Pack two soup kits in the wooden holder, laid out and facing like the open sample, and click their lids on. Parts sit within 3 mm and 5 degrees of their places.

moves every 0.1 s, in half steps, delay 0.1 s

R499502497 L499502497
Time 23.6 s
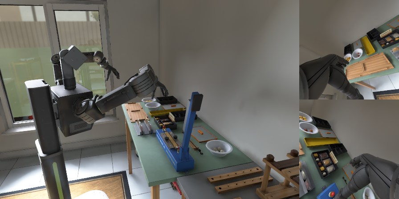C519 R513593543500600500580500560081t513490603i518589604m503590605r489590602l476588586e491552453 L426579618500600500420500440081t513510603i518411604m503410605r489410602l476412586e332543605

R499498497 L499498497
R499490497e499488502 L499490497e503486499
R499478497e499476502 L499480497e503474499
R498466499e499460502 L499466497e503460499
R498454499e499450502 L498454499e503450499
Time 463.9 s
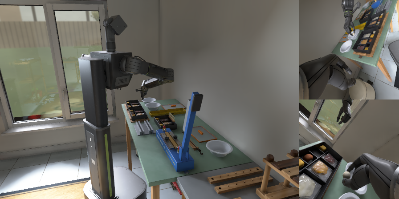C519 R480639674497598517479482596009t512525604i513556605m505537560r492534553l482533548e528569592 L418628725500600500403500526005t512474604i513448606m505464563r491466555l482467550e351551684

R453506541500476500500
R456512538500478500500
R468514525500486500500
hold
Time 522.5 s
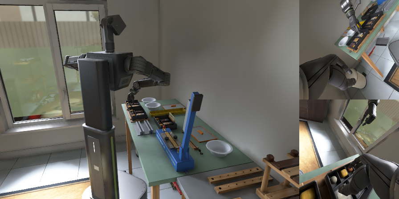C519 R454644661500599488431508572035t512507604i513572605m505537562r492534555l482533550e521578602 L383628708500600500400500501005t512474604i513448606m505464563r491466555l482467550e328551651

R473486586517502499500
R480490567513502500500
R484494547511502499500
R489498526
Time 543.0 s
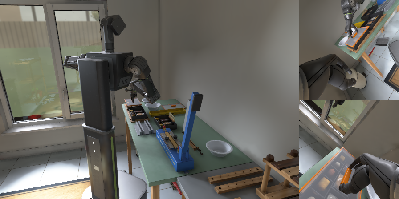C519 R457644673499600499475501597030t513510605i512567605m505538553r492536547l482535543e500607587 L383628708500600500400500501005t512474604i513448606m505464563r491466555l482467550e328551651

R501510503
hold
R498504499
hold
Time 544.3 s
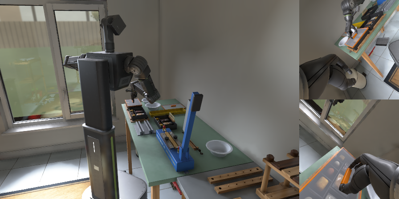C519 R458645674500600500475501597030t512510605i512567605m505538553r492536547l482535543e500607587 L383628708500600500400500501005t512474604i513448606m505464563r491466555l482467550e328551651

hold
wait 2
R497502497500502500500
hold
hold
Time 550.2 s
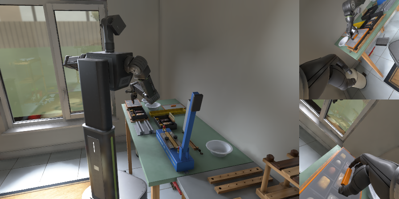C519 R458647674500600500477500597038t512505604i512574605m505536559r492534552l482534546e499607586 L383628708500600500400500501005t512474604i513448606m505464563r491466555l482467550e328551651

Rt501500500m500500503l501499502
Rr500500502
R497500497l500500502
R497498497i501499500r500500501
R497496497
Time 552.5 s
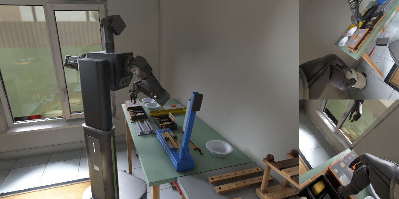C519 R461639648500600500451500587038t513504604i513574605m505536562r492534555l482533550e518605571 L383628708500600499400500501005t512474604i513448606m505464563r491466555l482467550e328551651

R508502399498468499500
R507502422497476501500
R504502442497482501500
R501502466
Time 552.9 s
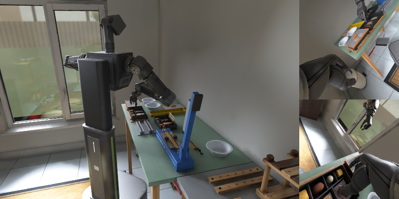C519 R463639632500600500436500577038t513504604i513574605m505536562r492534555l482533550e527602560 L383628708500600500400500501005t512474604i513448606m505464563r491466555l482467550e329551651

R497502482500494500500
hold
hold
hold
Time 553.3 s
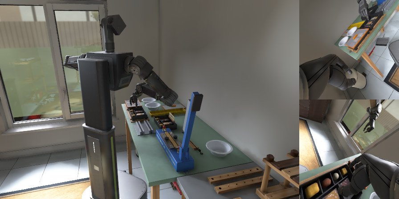C519 R464639628499600500433500574038t513504604i513574605m505536562r492534555l482533550e529601557 L383628708500600500400500501005t512474604i513448606m505464563r491466555l482467550e329551651

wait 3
R498506487497500501500
R501508473495498503500
R506512451491498508500
R511516434488498511500
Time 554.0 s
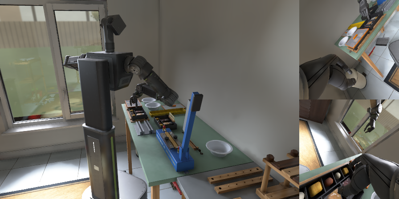C519 R464640625498600498432500574038t513504604i513574605m505536562r492534555l482533550e529601556 L383628708500600499400500501005t512474604i513448606m505464563r491466555l482467550e329551651

R516520415485498514500
R519524399484498518500
R521526391482496517500
R520528395482496517500
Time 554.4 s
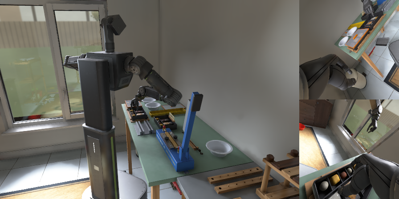C519 R467643612490599491431500573038t513504604i513574605m505536562r492534555l482533550e534597545 L383628708500600500400500501005t512474604i513448606m505464563r491466555l482467550e329551651

R515538418485498512500
R508548446491498509500
R501548471
R498542487
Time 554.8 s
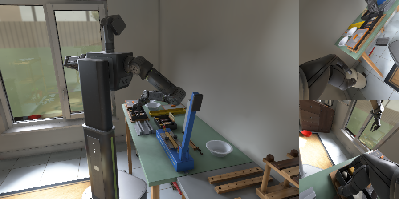C519 R470649599483597484430500572038t513504604i513574605m505536562r492534555l482533550e537591534 L383628708500600500400500501005t512474604i513448606m505464563r491466555l482467550e329551651

R497528495
R497518495
R499508496
R499504496
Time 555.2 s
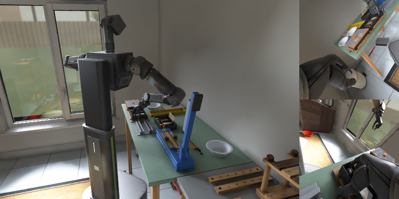C519 R470653598483597483430500572038t513504604i513574605m505536562r492534555l482533550e537591533 L383628708500600500400500501005t512474604i513448606m505464563r491466555l482467550e329551651

R499502496
R499502496
R499502496
R499502496
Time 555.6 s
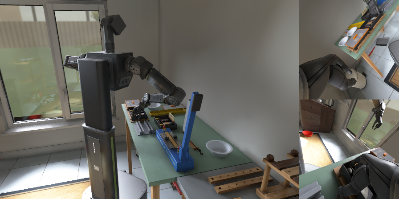C519 R471653597483597483430500572038t513504604i513574605m505536562r492534555l482533550e537591533 L383628708500600500400500501005t512474604i513448606m505464563r491466555l482467550e329551651

hold
R497500497
hold
R494494500
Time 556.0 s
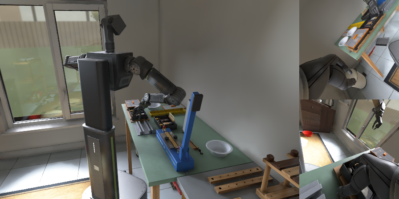C519 R471653597483597483430500572038t513504604i513574605m505536562r492534555l482533550e537590533 L383628708500600500400500501005t512474604i513448606m505464563r491466555l482467550e329551651

R494480500
R492464506501500498500
R486454529504500495500
R478452560510502489500
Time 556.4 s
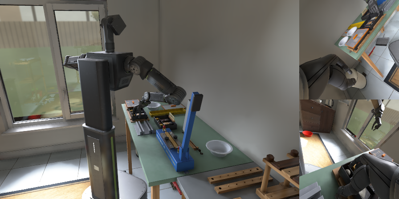C519 R471649598483597483430500572038t513504604i513574605m505536562r492534555l482533550e538589533 L383628708500600500400500501005t512474604i513448606m505464563r491466555l482467550e329551651

R469458593514502484500
R465466613518504478500
R465474617520504479500
R467478607519504481500e473528592
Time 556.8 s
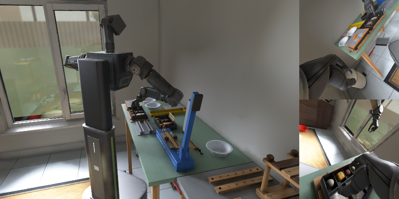C519 R467643612492599491431501573038t513504604i513574605m505536562r492534555l482533550e535595542 L383628708500600500400500501005t512474604i513448606m505464563r491466555l482467550e329551651

R474484584515504486500
R480488559510502489500
R487494534506502494500
hold
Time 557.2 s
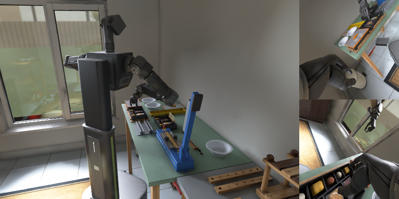C519 R464640626499600498433501574038t513504604i513574605m505536562r492534555l482533550e530600555 L383628708500600500400500501005t512474604i513448606m505464563r491466555l482467550e329551651

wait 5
R496502499
hold
hold
R505502504501506498500t500498500i500502500
R516504509501512498500
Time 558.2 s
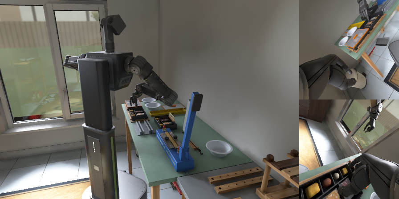C519 R464640628500600499433500574038t513504604i513574605m505536562r492534555l482533550e529601557 L383628708500600500400500501005t512474604i513448606m505464563r491466555l482467550e329551651

R532504517500522500500
R545506523500532500500
R558506530500540500500
R568506535501546498500
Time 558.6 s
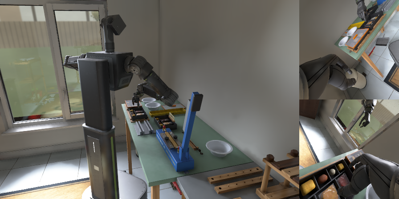C519 R469640631500600499443500582041t513503604i513576605m505536562r492534555l482533550e529601556 L383628708500600500400500501005t512474604i513448606m505464563r491466555l482467550e329551651

R574506537501550498500
R576508538501552498500
R576508538501552498500
R576508538501552498500
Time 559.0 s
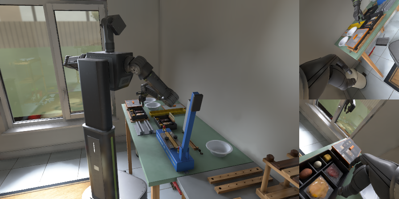C519 R482641637500600499467501594041t513503604i513576605m505536562r492534555l482533550e530601553 L383628708500600500400500501005t512474604i513448606m505464563r491466555l482467550e329551651

R576506538501552498500
R575506540501552498500
R575506540501552498500
R575506540501552498500
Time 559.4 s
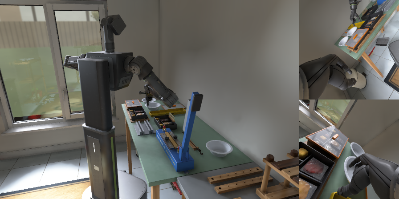C519 R494642643500600499495501600041t513503604i513576605m505536562r492534555l482533550e528602553 L383628708500600500400500501005t512474604i513448606m505464563r491466555l482467550e329551651

R574506537501552498500
R576506538503552499500
R576508538501552498500
R575508540501552498500
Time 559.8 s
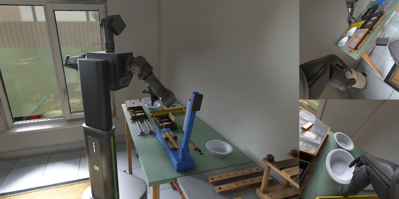C519 R507643649500600500524500597041t513503604i513576605m505536562r492534555l482533550e526603555 L383628708500600500400500501005t512474604i513448606m505464563r491466555l482467550e329551651

R575506540501552498500
R575504540501552498500e493498546
R576506538501552498500e494494551
R576506538501552498500
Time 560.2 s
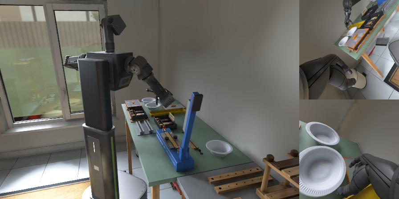C519 R520644656500600500551500586041t513503604i513576605m505536562r492534555l482533550e524604560 L383628708500600500400500501005t512474604i513448606m505464563r491466555l482467550e329551651

R575506540501552498500
R575504540501552498500
R575504540501552498500
R573504539501552498500
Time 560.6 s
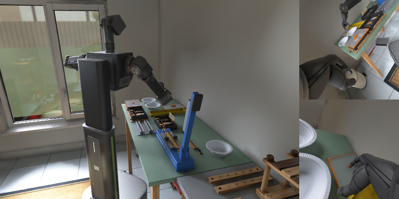C519 R533645662500600500574500568041t513503604i513576605m505536562r492534555l482533550e522604568 L383628708500600500400500501005t512474604i513448606m505464563r491466555l482467550e328551651

R573506539501552498500
R573506539501550498500
R568504535501546498500
R559502530501542498500
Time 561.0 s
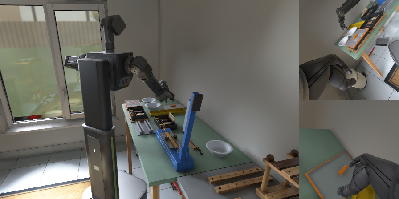C519 R546646669500600500590500544041t513503604i513576605m505536562r492534555l482533550e519601579 L383628708500600500400500501005t512474604i513448606m505464563r491466555l482467550e328551651

R546500521501534498500
R531500515501524498500
R516500508
hold
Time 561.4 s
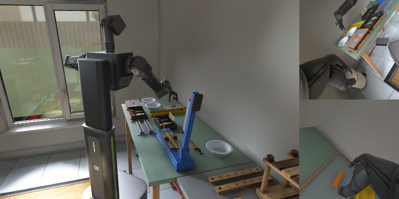C519 R553646673500600500596500527041t513503604i513576605m505536562r492534555l482533550e516596589 L383628708500600500400500501005t512474604i513448606m505464563r491466555l482467550e328551651

hold
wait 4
R497496497
R497496495500502500500
hold
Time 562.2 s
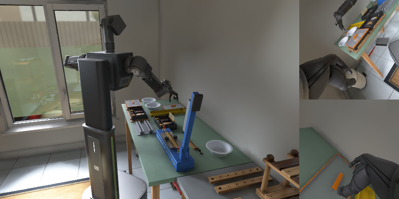C519 R554646673501600500597499526041t513503604i513576605m505536562r492534555l482533550e516596591 L383628708500600500400500501005t512474604i513448606m505464563r491466555l482467550e328551651

hold
hold
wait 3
R492512497
R491528497
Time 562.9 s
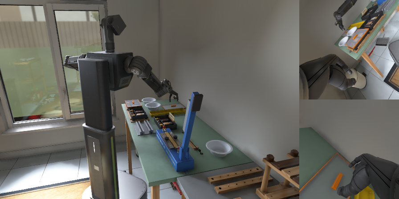C519 R554646673500600500597500525041t513503604i513576605m505536562r492534555l482533550e516595591 L383628708500600500400500501005t512474604i513448606m505464563r491466555l482467550e328551651

R491546495500498500500
R491556495
R491552495
R494542494500500500500
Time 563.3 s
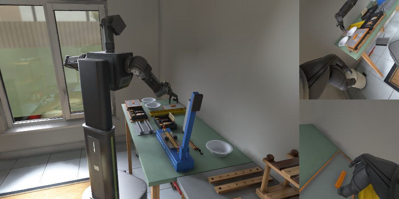C519 R554652673500600500597500525041t513503604i513576605m505536562r492534555l482533550e514596591 L383628708500600500400500501005t512474604i513448606m505464563r491466555l482467550e328551651

R496524494
hold
hold
hold
